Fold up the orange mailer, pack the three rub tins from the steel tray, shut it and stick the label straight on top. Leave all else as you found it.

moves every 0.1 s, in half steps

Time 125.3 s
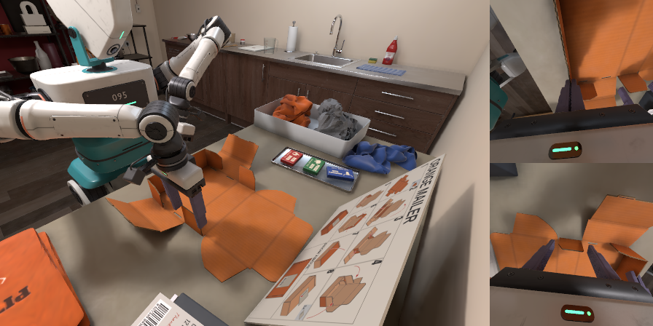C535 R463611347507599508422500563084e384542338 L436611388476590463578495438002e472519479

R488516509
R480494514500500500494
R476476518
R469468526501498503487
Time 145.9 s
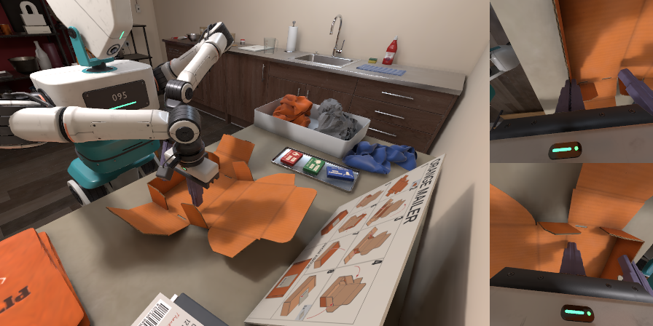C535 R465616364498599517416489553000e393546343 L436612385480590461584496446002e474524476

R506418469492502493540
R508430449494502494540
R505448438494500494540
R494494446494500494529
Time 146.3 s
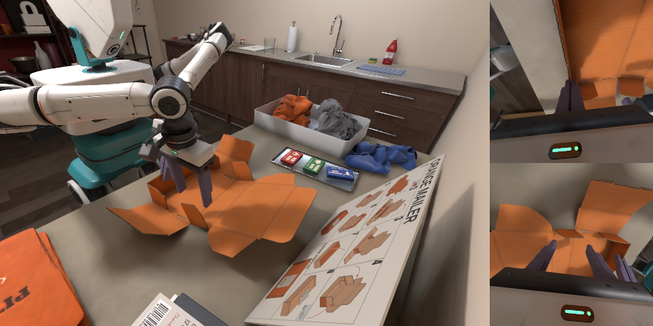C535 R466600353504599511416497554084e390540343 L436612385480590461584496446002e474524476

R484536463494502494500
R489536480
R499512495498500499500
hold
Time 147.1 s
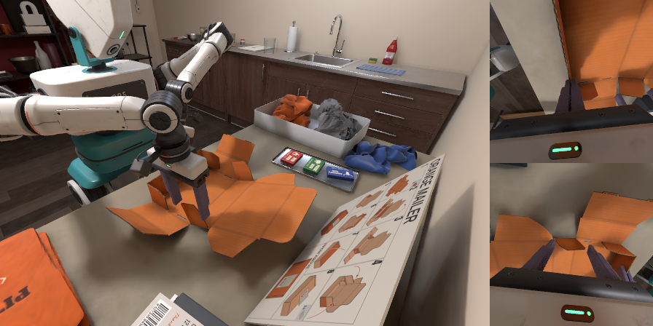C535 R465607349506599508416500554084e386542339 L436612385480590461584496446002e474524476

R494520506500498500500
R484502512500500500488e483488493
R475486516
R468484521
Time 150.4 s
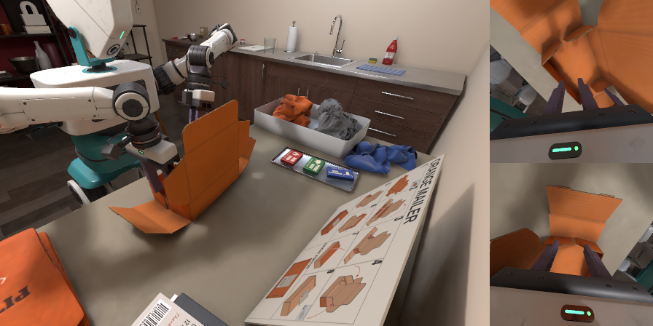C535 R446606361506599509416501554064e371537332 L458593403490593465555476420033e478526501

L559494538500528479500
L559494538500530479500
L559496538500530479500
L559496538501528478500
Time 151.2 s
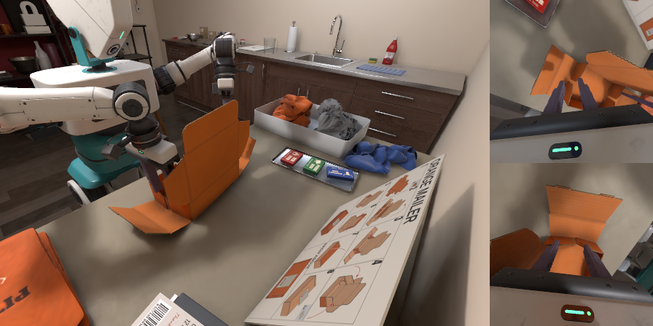C535 R446606361506599509416501553064e371537332 L484591421505594466505466406033e478535520

L564502550500528479500e492528546
L565506555500530479500e490534550
L565508560500530479500
L565514560500528479500
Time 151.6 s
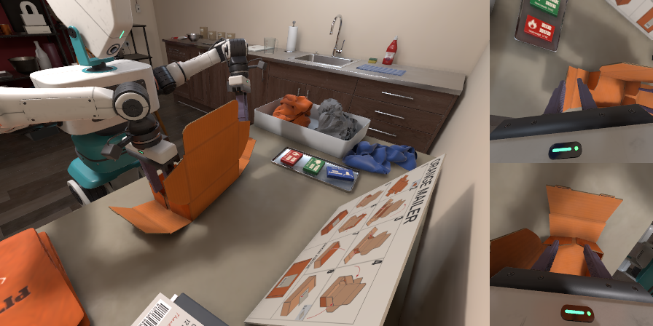C535 R446606361506599509416501553064e371537332 L500591435512592463475467409030e475542531

L558534547502528480500
L551558531502528480500
L538580510501522482500
L525586493501518487500
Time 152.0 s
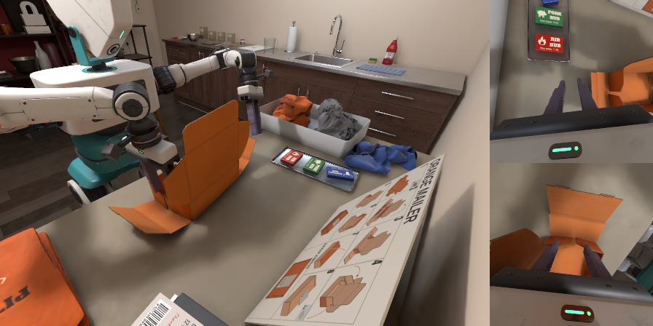C535 R446606362506599509416501553064e371537332 L511603442518590460453472416030e473552538

L512556491
L504520498499502497500
hold
hold
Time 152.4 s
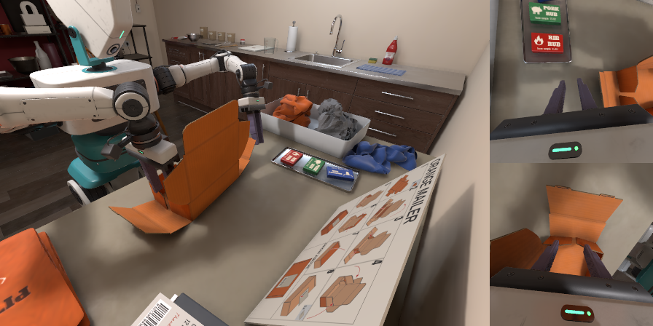C535 R446606361506599509416501553064e371537332 L513610441519589459448474419030e474554539

hold
hold
R500516500
R502516504
R503516506 L501500498
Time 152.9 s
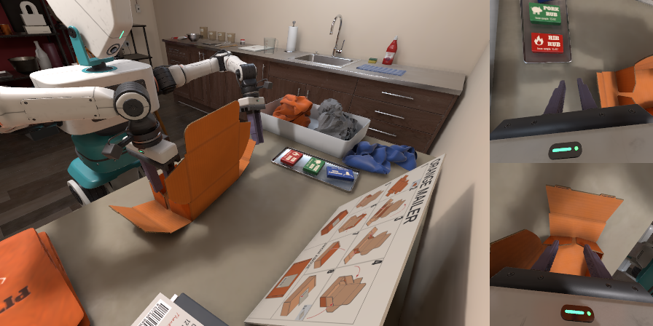C535 R447606362506599509416501553064e371537332 L513610441519589459448474419030e474554539

R503516506
hold
hold
hold
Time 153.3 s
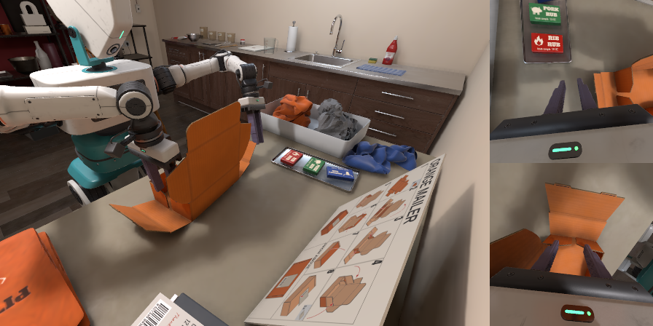C535 R447606363506599508416501554064e372537333 L513610441519589459448474419030e474554539

L493496480498502503500
L482490462493502505508e507484483
L478476458485500510500
L475462458478500515518
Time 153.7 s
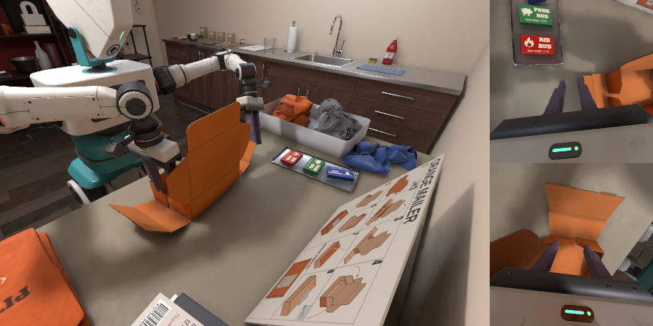C535 R447606363506599508416501554064e372537333 L509607435515587454449467421030e475552537

L469462453471502518500
L465468443470500520526
L463478440473500519500
L461490439477500517500
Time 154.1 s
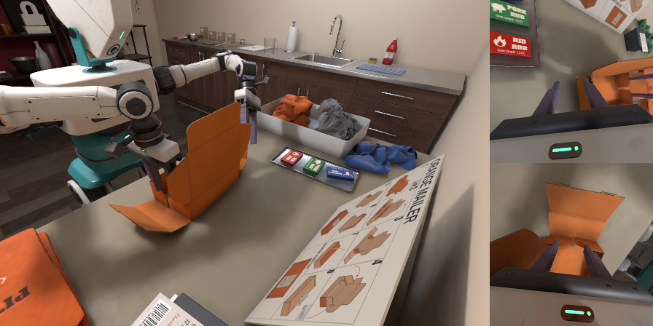C535 R447606363506599508416501554064e372537333 L503600425505579438454447429058e475553537

L464500442482500511500
L464508445490502506500e512488479
L467514449496502502500
L468516452500500500503
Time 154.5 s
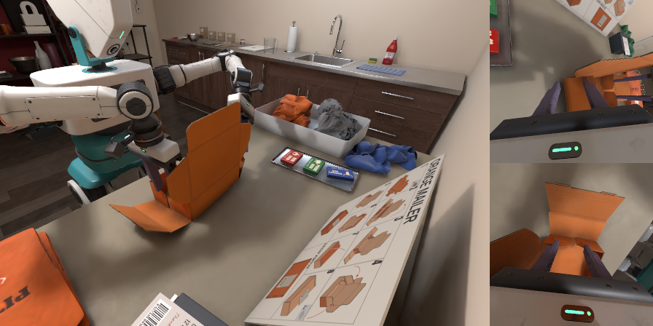C535 R447606363506599508416501554064e372537333 L494601411499571430458436436058e478551531

L468522452502498497500
L470526455505496491500
L481520473510494483497
L494512490514492476494e502458464
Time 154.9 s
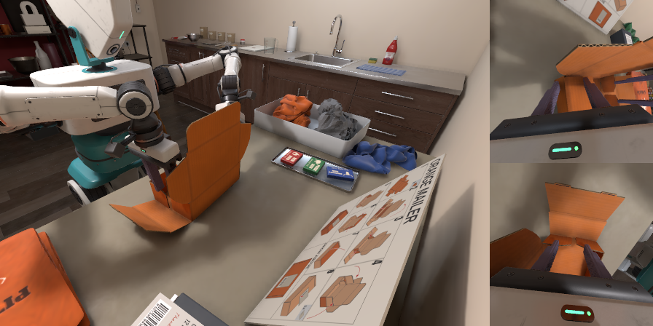C535 R447606363506599508416501554064e372537333 L488604402505573431457440433061e481546522

L501510498516492472500e499456461
L503508499516492472500
L503510499518492473497
L501510498516494472494
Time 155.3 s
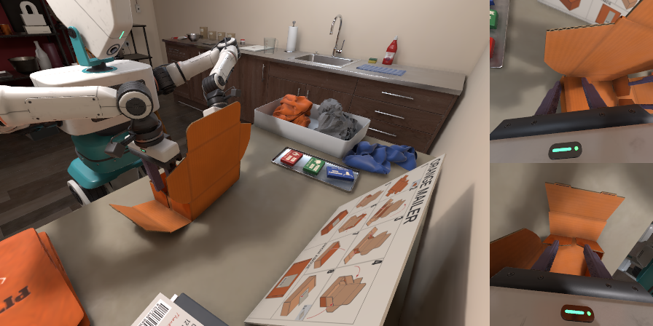C535 R447606363506599508416501554064e372537333 L488606402527577442450460423052e481537513

L501512498514496471500
L503514499514496471495
L504516500511494472500
L504518500510496471493e496482438
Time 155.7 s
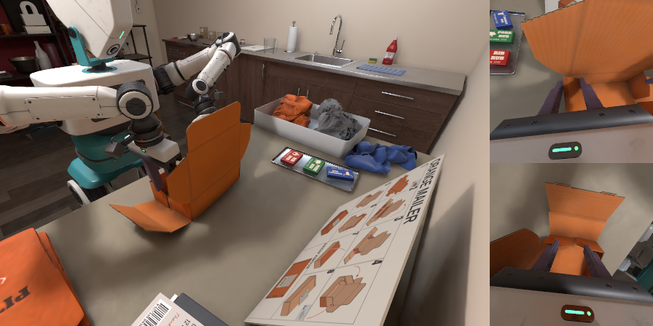C535 R447606363506599508416501554064e372537333 L488608402547573451446479418044e481532501

L505524503511496469500
L505526503509496468497
L507528504503498470500
L508530502498500471500
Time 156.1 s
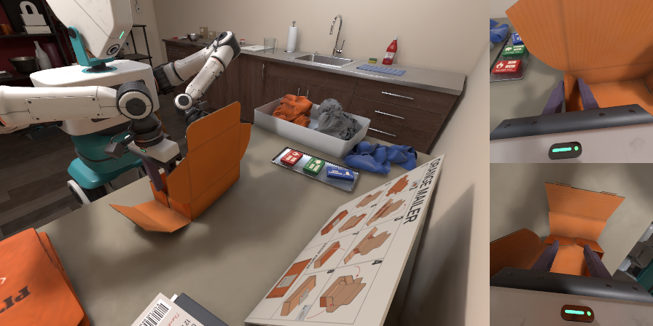C535 R447606363506599508416501554064e372537333 L489612402565561455445496416035e481532486

L507526499496500479500
L505520499497498489500
hold
hold
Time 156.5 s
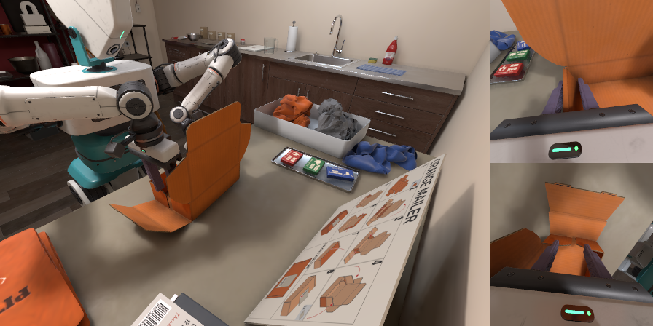C535 R447606363506599508416501554064e372537333 L490616402571553454445500416035e482536479

L503504502
L503504502500500500465
hold
hold
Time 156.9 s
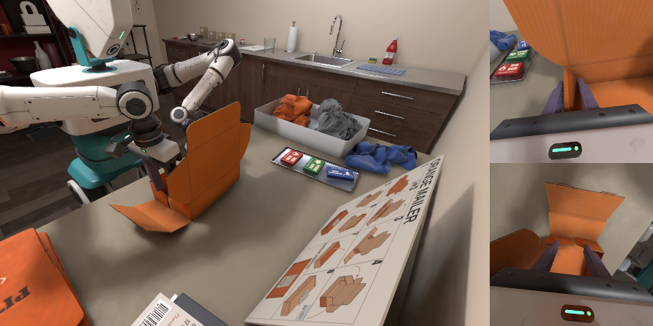C535 R447606363506599508416501554064e372537333 L490616402571553453445499416027e482537479

hold
hold
L499506497
L500506500
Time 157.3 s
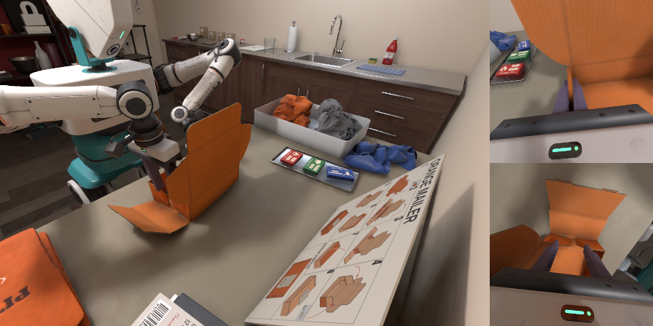C535 R447606363506599508416501554064e372537333 L490616403571552453445500416008e482536480

L502506504
L505506507
L508506509
L508506509
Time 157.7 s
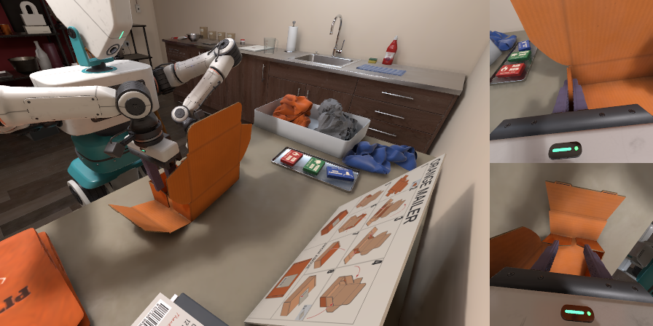C535 R447606363507599509416501553064e372537332 L491616403571552453445500417008e482536481

hold
L504506505
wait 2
L502510501502500501510
L500516500503500502505
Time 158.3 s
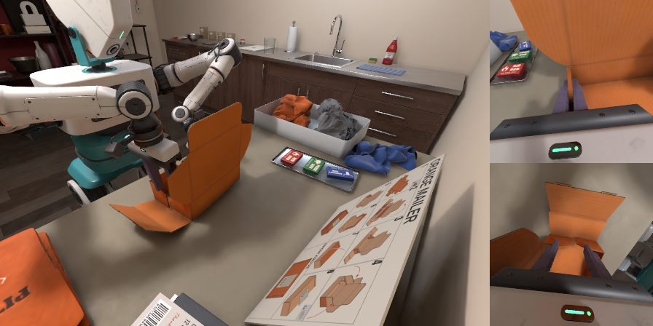C535 R447606363507599508415501553064e372537333 L491616404571552453445500416008e482536481

L501526498
L500536500501500503500
L503532499
L504526500501498498497
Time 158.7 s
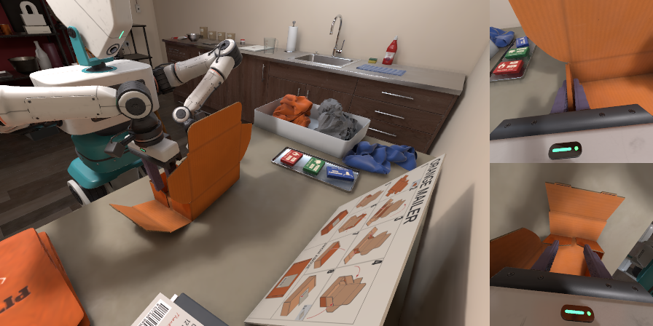C535 R447606363507599508415501553064e372537333 L490618404569555453445499417013e483537482

hold
L506520497497500494497
hold
hold
hold
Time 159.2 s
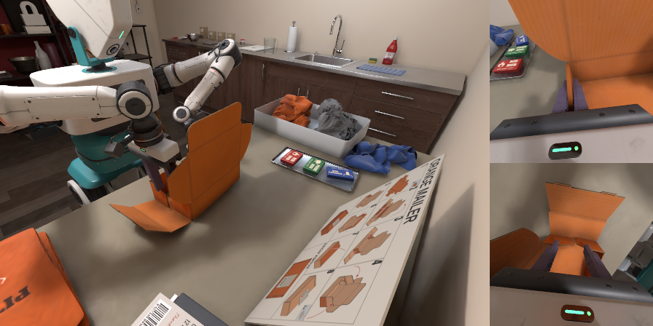C535 R447606363507599508415501553064e372537333 L490618404569556454445499416010e483537482

R499510497499498502497
R497478494498490499500e491484504
R495446488495480497500
R497442482491474492500 L506520497498500492496
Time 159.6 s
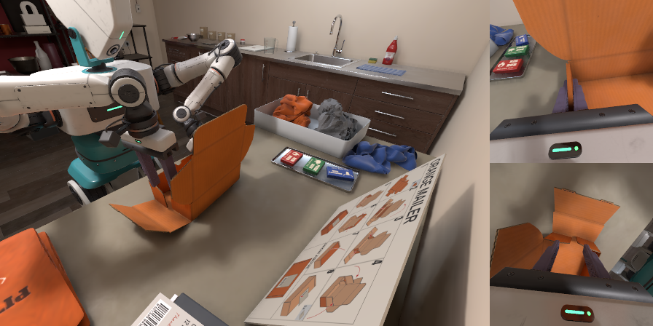C535 R446599361508600506410504544061e370534333 L490618404569556454445499416009e483537482

R495464481489468491497
R493482480489466491500
R493486480489466491497 L506520497495500493508
R494490478491468492500
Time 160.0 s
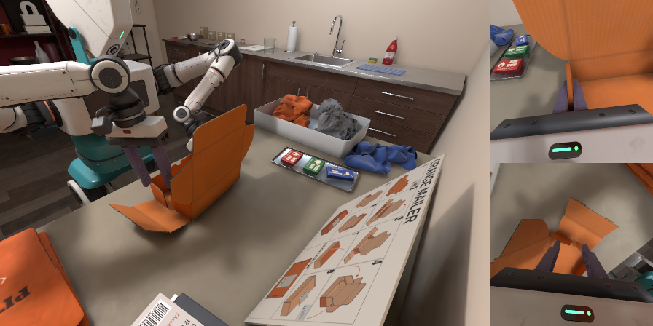C535 R444594357514599500403514519055e365533332 L490618404569556454445500416008e483537482

R494494478491468492497
R495496481489466491500
R495494481489466491497
R493494480490468494500e471500490
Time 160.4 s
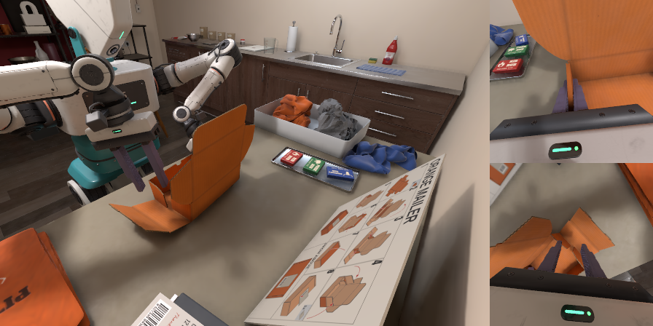C535 R442592353522598497403521492049e359534329 L490618404569556454445500416009e483537482

R492496477490468494497
R492496477491468492500
R492496474491468492497
R491498472489466491500 L506518497
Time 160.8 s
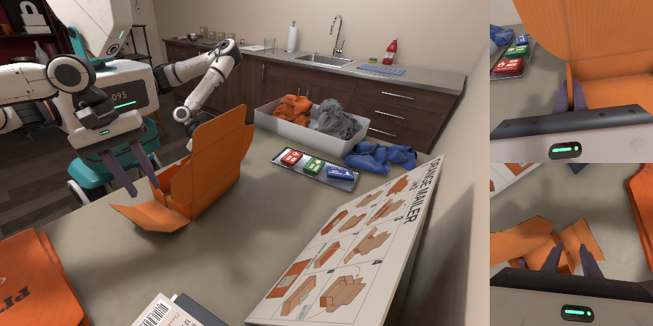C535 R440591348529596495409525466043e352536326 L490619404569556454445500416009e483537482

R489498466489466491497
R485502454491468492500 L506514497
R480504442491468492497 L506512497
R474508428489466491500 L506510497
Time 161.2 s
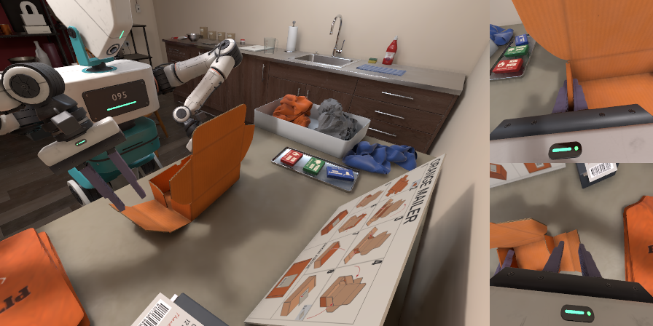C535 R435591337537593496423528442037e341542323 L490619404569556454445500416009e483537482

R474514421489466491497
R481534425490468494500e452532496
R492558438490470494497e463532497
R507580460491476492500e480536495
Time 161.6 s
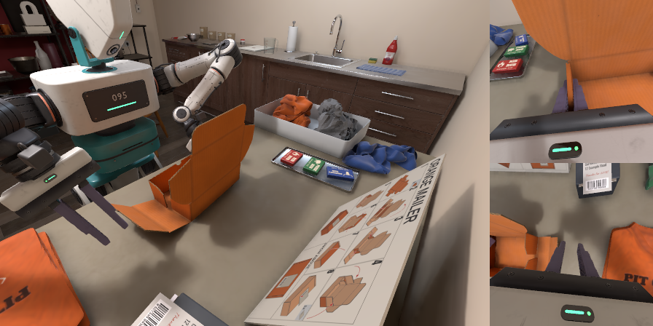C535 R432598323542591499439527425031e330550322 L490619404569556454445500417009e483537482

R516588479494482494500e494532494
R514558492495490497500
hold
hold
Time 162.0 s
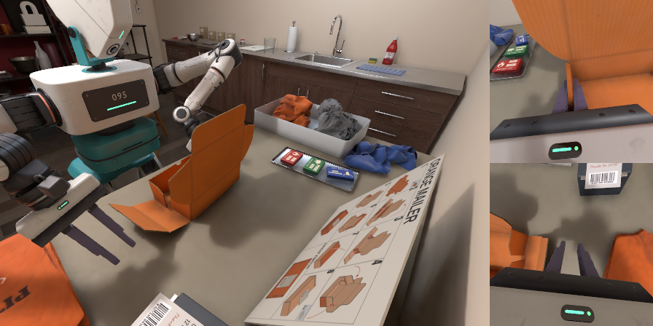C535 R434610320545589499447526419031e329554321 L490619404569556454445500417009e483537482

hold
hold
hold
hold
R503502499
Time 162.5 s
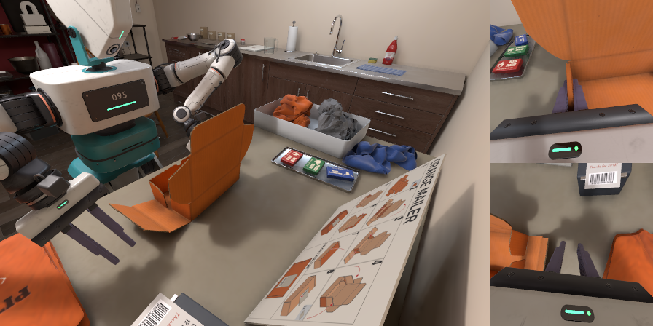C535 R434610320545589499447526419031e329554321 L490619404569556454445500417009e483537482

R504502498
hold
hold
hold
R512496523504500498500
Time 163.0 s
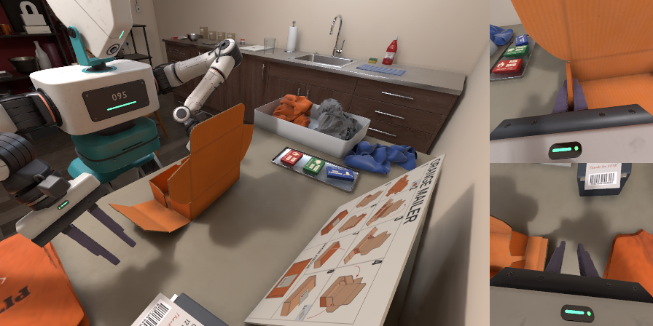C535 R434610320545589499447526419031e329554321 L490619404569556454445500417009e483537482

R521490544509502496507
R527476545517502491500
R529464542522500485517
R533462547527500481500
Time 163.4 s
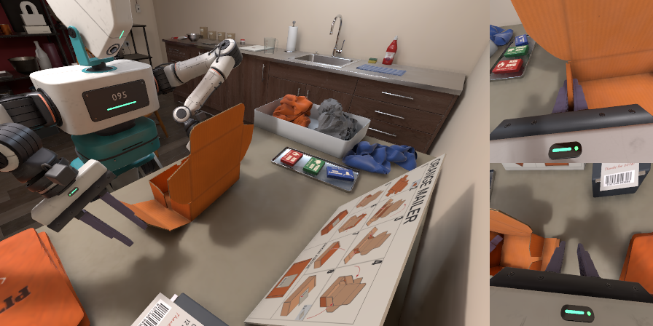C535 R439604330551586508448538423031e330554321 L490619404569556454445500417009e483537482

R538468554530500480527
R541480558527500481500
R541490558523498483500
R539500557518498489500e520504497
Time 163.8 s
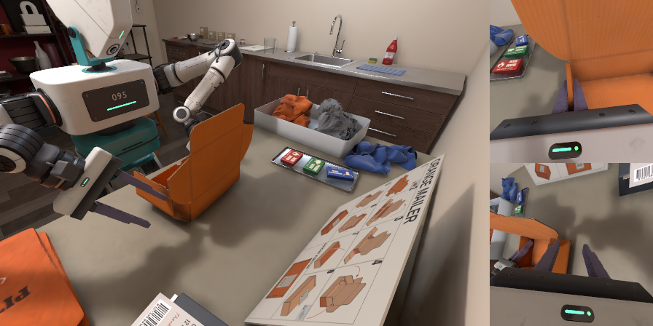C535 R448599342562574525455560433058e331557320 L490619404569556454445500417009e483537482

R538508554510500494500e531492499
R536514550
R535518548500500500503
R533524547496500500500
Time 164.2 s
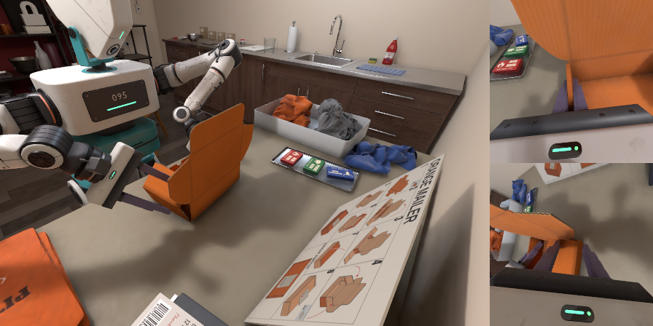C535 R456601354565571527457564436058e339555320 L490619404569556454445500417009e483537482

R530524545491504500500
R518520529480506503500
R507514508472508505496
R503508499469508505500
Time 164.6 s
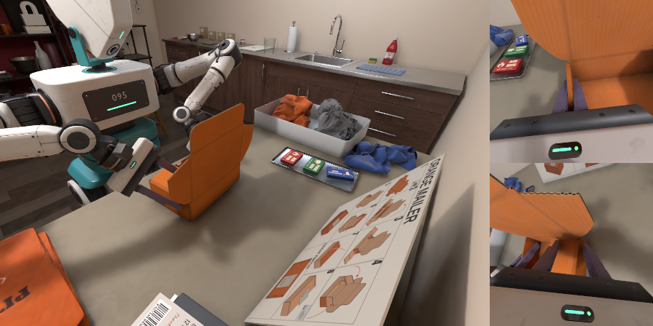C535 R460605360565575514453554430061e347551321 L490619404569556454445500417009e483537482

R503508499468508505491
R503510499468508505500
R503512499468506503497e543468518
R504514498468504503500
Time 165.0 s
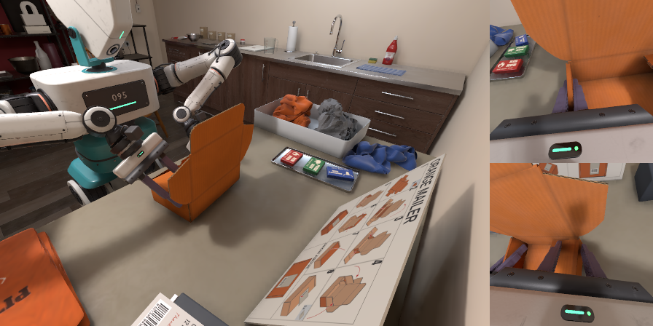C535 R460606360564577491448534422049e355544324 L490619404569556454445500417009e483537482

R503516499469504501495
R502516497468506500500
R501518498469504498493
R500522496470504497500
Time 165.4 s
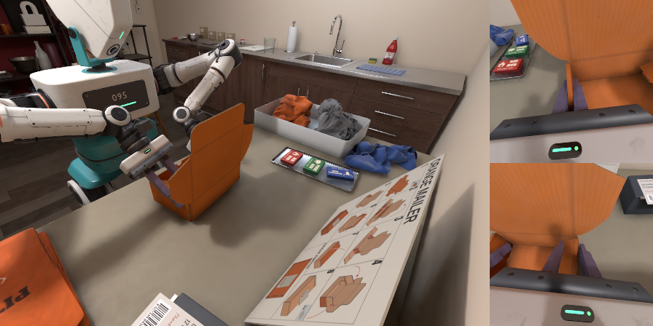C535 R460609359564571470445515418038e366541328 L491619404569556455445500416009e483537482

R500528496471502495497
R501532494470502492500
R504532493475502488500
R504526493484500488500
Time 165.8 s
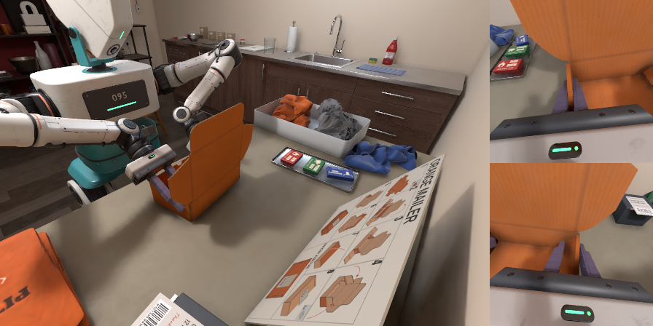C535 R460614358569557455444501417035e376544332 L491619404569556454445500416009e483537482

R501520494492500493500
R500512496497500498500
hold
hold
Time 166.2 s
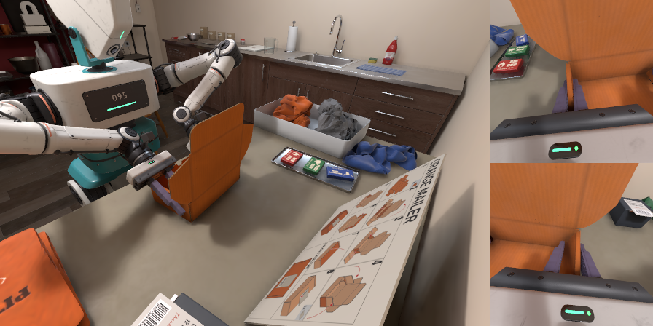C535 R460616358571552453444500417035e378546332 L491619404569556454445500416009e483537482

R501504498499500502465
hold
R500504496
hold
hold
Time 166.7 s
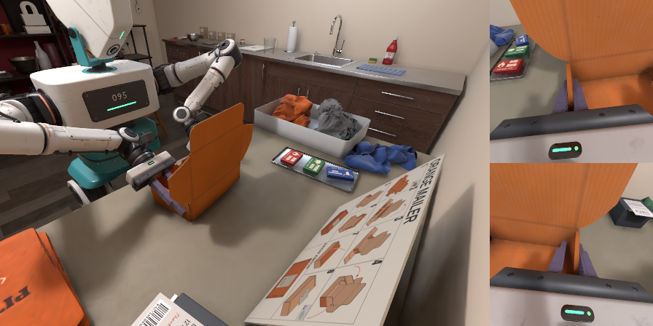C535 R460616357571552453444500417026e377546332 L491619404569556454445500416009e483537482

hold
hold
R504504505
R502504501
